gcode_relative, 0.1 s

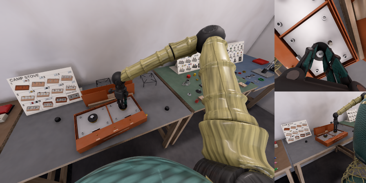R 640 -74 104, 0 0 -100, 78 -63 0, 28. Base. Head -18 43. Camera 129 -26 690, 70 -23 -68, -31 -95 0

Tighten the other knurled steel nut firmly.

G91 G1 X-0.8 Y0.1 Z-0.1 A0.0 B0.0 C-1.8 S16.4
